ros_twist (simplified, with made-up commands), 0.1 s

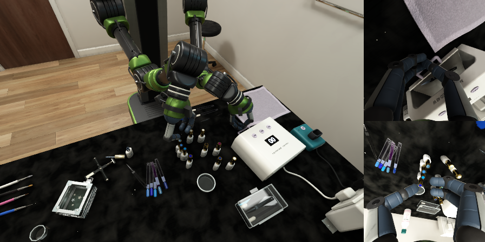R 744 -149 136, 15 9 -98, -51 86 0, 20, tips 0 -19 130, 12 18 131, -12 18 131. L 734 144 24, 23 25 -94, 56 76 34, 0, tips 0 3 145, 12 -5 146, -12 -5 146. Camera 1030 -301 599, -56 30 -77, 42 91 4

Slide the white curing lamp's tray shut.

right_twist: {linear: {x: 0.000, y: 0.000, z: 0.000}, angular: {x: 0.00, y: 0.00, z: 0.00}}
right_gripper: {position: 0.020}
right_thumb: {thumb_x: 0.000, thumb_y: 0.000, thumb_z: 0.000}
right_index: {index_x: 0.000, index_y: 0.000, index_z: 0.000}
right_middle: {middle_x: 0.000, middle_y: 0.000, middle_z: 0.000}
left_twist: {linear: {x: -0.005, y: -0.003, z: 0.019}, angular: {x: 0.00, y: 0.00, z: 0.00}}
left_gripper: {position: 0.000}
left_thumb: {thumb_x: 0.000, thumb_y: 0.000, thumb_z: 0.000}
left_index: {index_x: 0.000, index_y: 0.000, index_z: 0.000}
left_middle: {middle_x: 0.000, middle_y: 0.000, middle_z: 0.000}
